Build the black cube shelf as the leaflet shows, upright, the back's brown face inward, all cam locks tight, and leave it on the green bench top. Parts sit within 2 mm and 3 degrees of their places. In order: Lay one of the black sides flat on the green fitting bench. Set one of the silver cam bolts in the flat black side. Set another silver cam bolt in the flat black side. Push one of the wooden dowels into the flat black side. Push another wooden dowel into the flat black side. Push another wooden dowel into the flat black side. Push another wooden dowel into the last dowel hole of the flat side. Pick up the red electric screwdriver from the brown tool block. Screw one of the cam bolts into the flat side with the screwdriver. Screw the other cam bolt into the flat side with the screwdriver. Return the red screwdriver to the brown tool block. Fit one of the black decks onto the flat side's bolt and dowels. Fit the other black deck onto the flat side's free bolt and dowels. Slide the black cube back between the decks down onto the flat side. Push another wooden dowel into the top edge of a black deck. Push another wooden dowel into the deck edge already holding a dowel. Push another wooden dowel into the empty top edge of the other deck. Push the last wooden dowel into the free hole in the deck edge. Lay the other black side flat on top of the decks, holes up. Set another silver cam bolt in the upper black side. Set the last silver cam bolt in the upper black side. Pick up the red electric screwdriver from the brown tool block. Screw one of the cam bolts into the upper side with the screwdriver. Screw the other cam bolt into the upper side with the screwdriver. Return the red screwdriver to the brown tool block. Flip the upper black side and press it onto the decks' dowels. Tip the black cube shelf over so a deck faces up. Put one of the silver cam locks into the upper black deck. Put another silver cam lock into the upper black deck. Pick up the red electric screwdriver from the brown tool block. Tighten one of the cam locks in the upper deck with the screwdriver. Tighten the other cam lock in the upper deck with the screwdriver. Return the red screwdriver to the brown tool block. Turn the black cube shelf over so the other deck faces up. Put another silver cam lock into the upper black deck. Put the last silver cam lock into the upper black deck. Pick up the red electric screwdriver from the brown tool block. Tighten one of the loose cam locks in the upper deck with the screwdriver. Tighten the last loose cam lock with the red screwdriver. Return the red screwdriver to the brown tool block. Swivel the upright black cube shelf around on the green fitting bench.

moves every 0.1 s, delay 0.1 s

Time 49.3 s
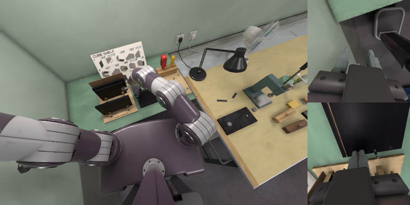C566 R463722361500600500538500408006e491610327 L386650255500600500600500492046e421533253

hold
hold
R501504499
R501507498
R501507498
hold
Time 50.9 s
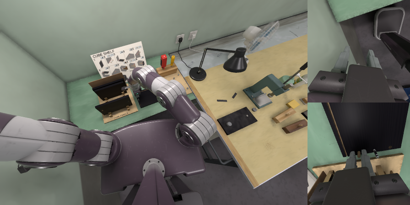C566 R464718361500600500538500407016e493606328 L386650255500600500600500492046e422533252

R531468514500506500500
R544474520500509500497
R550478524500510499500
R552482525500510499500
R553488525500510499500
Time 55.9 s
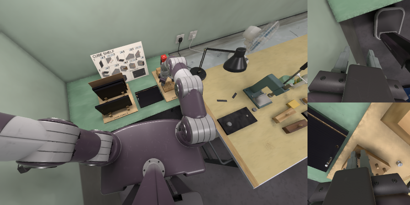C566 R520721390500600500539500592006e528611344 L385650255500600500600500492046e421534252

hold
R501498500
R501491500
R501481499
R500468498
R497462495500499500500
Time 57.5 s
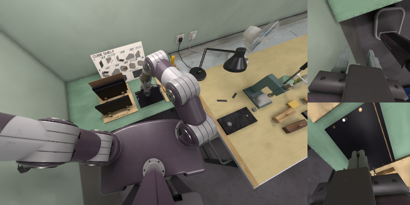C566 R482711353500600501482499598006e498591326 L385650255500600500600500492046e421534252

R470504470499484501500
R482503481499490501500
R492501490500495501500
R498500496
hold
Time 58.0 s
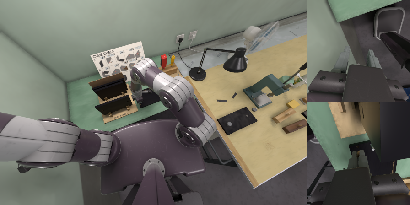C566 R470713342500600501462499593006e491592320 L386650255500600500600500492046e422533253

hold
R501505499
R501511499499500500500
R501517499
R501519500500499500500
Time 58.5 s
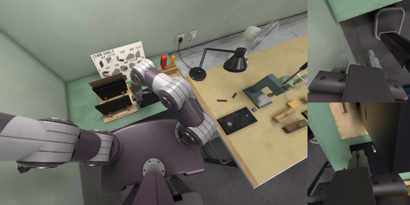C566 R470716342500600500462500593006e491596321 L386650255500600500600500492046e422533253

R501515500
R501509499
hold
hold
hold
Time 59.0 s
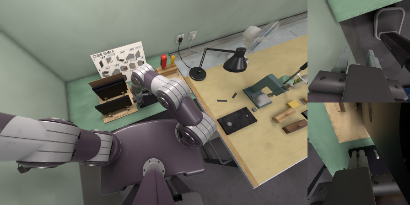C566 R470722342500600500461500592006e490601322 L386650255500600500600500492046e421534253

hold
hold
R501500500
hold
hold
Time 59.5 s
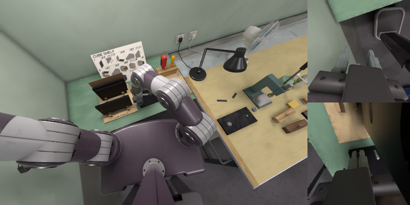C566 R470722342500600500461500592006e490601322 L386650255500600500600500492046e422533253

hold
R501504500
R501507500
R500507500
hold
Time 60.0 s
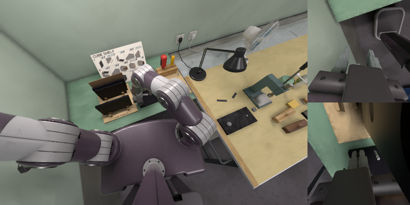C566 R470723342500600500461500592006e490602322 L385650256500600500600500492046e421534253

hold
R500503500500500500510
hold
hold
R501500500
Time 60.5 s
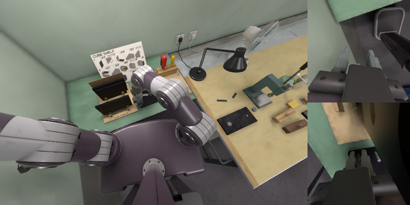C566 R470724342501600500461500592016e490603322 L386650255500600500600500492046e422533252

R502497499
R501490499
R502481500
R510468506500503500500
R521460513500505500500
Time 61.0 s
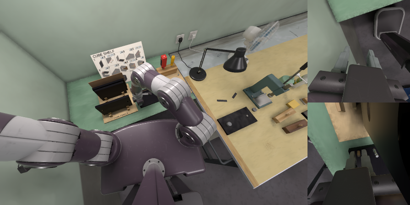C566 R472717343500600500463500593016e492596322 L386650255500600500600500492046e422533253

R533459522500508500500
R543464529499510500497
R550475534499512500500
R553485538500512499500
R554493538500511499500
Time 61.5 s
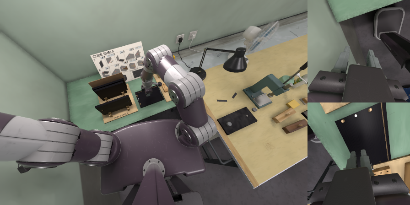C566 R493701358499600500480500598013e509582330 L386650255500600500600500492046e421533253

R555499538500510499500
R555505538500509499500
R554509537501508499500
R552514535501507499500
R548517532501506499500
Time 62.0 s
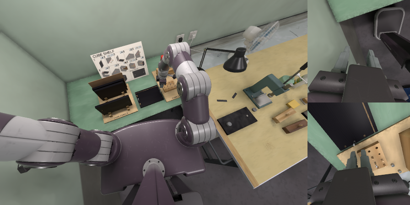C566 R520704378499600499495501600013e528589340 L385650255500600500600500492046e421534252

R535514524501504499500
R522510515501503499500
R511505506
hold
hold
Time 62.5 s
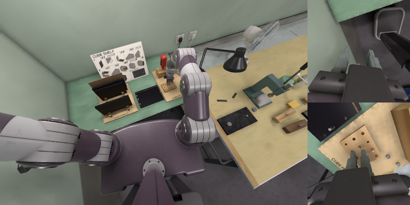C566 R530709386500600500500500600013e534597343 L385650255500600500600500492046e421533252

hold
R500507501
R500514502
R500519501
R500520500
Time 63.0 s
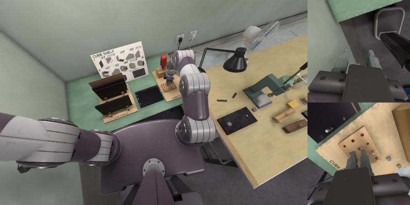C566 R530714386500600499500501600013e534602344 L385650255500600500600500492046e421534252

R500518500
R500514500
R500507499
R500502499
hold
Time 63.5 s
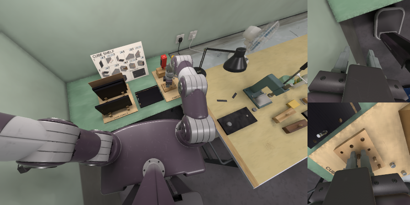C566 R529721386500600500500500600013e534608344 L385650255500600500600500492046e421534252

R501500499501500500487
hold
hold
hold
R500499499
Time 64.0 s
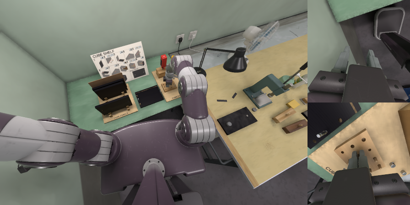C566 R530721386500600501500499600006e534608344 L385650255500600500600500492046e421534252

R500492499
R501482499
R501468500
R497461498499499500500
R483469494499493500500
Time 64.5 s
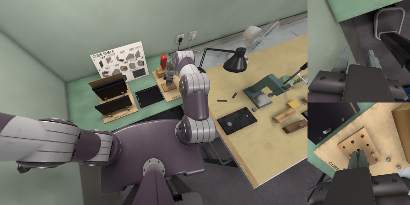C566 R529709386500600501499499600006e534597343 L385650255500600500600500492046e421533252

R467485489499486500500
R458503488499479500500
R458514488499475500500
R470517491500480501500
R484514495501488501500
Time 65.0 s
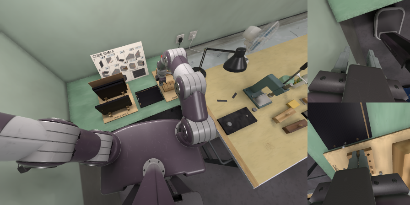C566 R511710381501600500466500594006e522597341 L386650255500600500600500492046e422534252

R494509497
hold
hold
R501499499
R501500499
R501504499
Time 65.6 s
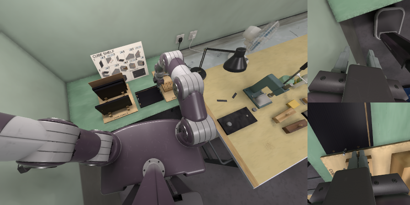C566 R509713380500600500462500593006e521599341 L385650255500600500600500492046e421534252

R501510499
R500516499500499500500
R500519498
R500515499
R500509499
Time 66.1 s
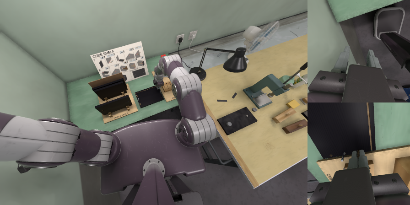C566 R509721380500600500461500592006e520606341 L385650255500600500600500492046e421534252

R501503499
R501501499
hold
hold
hold
R501504499
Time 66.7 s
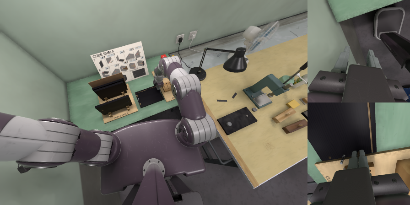C566 R509722380500600500461500592006e520608342 L385650255500600500600500492046e421534253

R501507499
R501505499
R501504499
hold
R501502499500500501510
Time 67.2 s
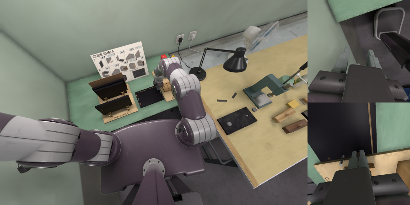C566 R509723381500600500461500592006e520609342 L385650255500600500600500492046e421534253

hold
R500498500 L501499499
R501491499500500500500
R501481499
R501465499
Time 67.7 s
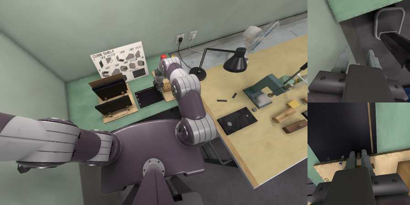C566 R509722380500600500461500592016e521606341 L385650255500600500600500492046e421533252

R503454499
R518460499
R535475497499500500497
R547495497
R550509497
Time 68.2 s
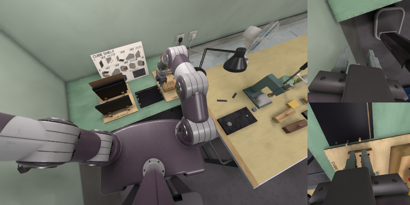C566 R518705380499600500461499592013e529591341 L386650255501600500600499492046e421534253

R540513497
R526509498
R512503499
R504500499
R501499499
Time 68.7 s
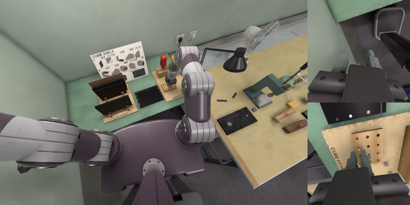C566 R532709379499600500461500592013e536593342 L385650255500600500600500492046e421534252

hold
R501501499
R500506500501501499500
R500513500501503499500
R500518499
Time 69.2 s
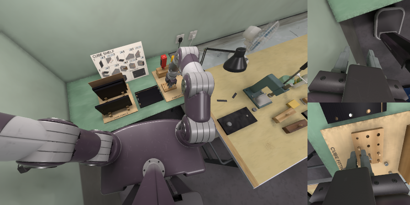C566 R532711379500600500462500593013e535596342 L385650255500600500600500492046e421534252

R501519499
R501517500
R501513500
R501507499
hold
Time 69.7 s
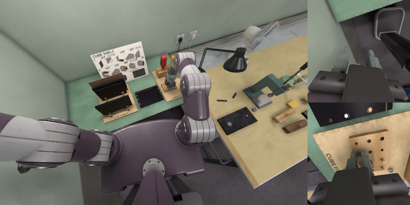C566 R532720379500600500464500593013e535603343 L385650255500600500600500492046e421534252

R500500499
hold
hold
R500499499500500500487
hold
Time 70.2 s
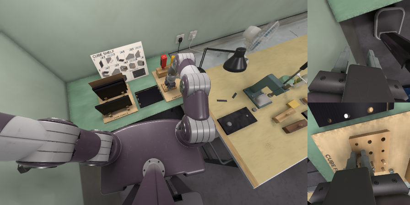C566 R532721379501600500464500593010e535603343 L385650255500600500600500492046e421534252

R501500499
hold
R501498500
R501492500
R500483499
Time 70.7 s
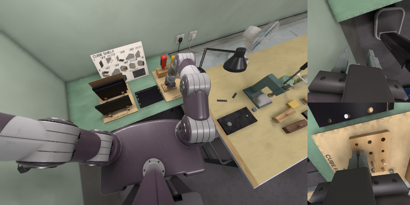C566 R532720379501600500464500593006e535602343 L385650255500600500600500492046e421534252

R500471498
R498463496
R486470482
R473485467499499500500
R467502462
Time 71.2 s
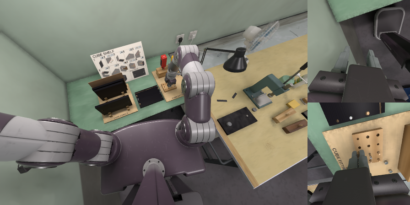C566 R528706375501600501464499593006e531587339 L385650255500600500600500492046e421534252

R469515463499499500500
R478518472499499501500
R487515484500499501500
R495508492
hold
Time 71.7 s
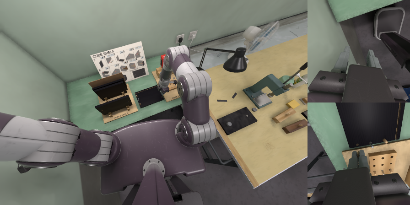C566 R517713361501600500462500593006e523590337 L385650255500600500600500492046e421534252

hold
hold
R500505500
R500511500
R500516499500499501500
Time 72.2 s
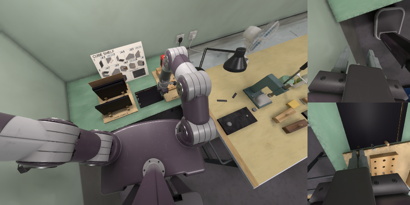C566 R517715361501600500462500592006e523593337 L385650255500600500600500492046e421534253

R500518499
R501515499
R501509499
R501504499
R500501500
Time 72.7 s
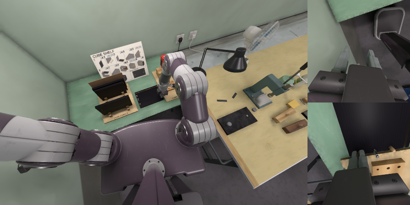C566 R517722361500600500461500592006e523598338 L385650255500600500600500492046e421534252

hold
hold
hold
R500503500 L502499505500502500500
R500506499 L504499511500506500500
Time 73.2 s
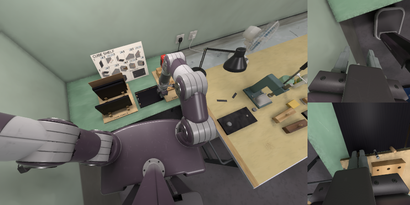C566 R517722361500600500461500592006e523599338 L385650255500600500600500492046e421534253

R501506499 L507499522500511500500
L509499533500516500500
R501505499 L511499543501520500500
R501504499500500500510 L513499549501523500500
L513499547501522500500
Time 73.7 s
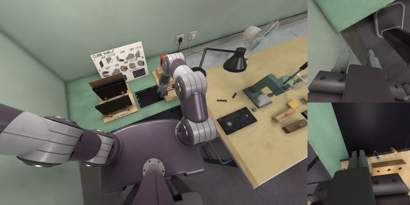C566 R517724361500600500461500592006e523600339 L389650271500600499594499466046e423534261

R501500500 L511499539501518500500
R500494500 L508499527502513499500
R500489499 L506499516502508499500
R500482498 L503499507
R501478498
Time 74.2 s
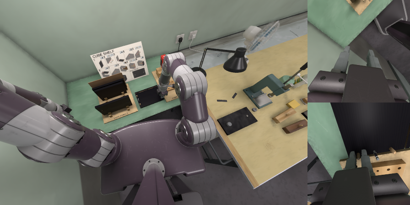C566 R517721360500600501461500592016e523597338 L394650286500600499583499444046e424534266

R501480500
R501487500
R500494499499500500500
hold
hold
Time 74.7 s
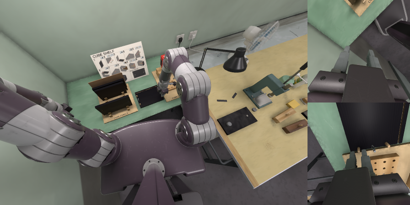C566 R516714361500600500461500592016e523592337 L393650287501600500583499444046e424534266

R501499500
hold
hold
L502499499
hold
hold
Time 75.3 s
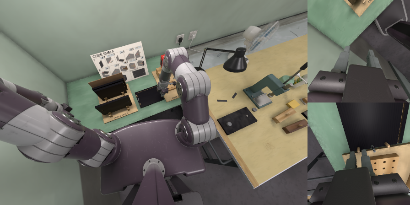C566 R516714361500600500461500592016e523592337 L394650287501600500583499444046e424534266

hold
R501497499 L501497499
R501492499e499492503 L501492499e502494499
R501485499e499485503 L501485499e502487499
R500479499e500479501 L501478499e503482498
R500477499e500478499 L501477499e504481498
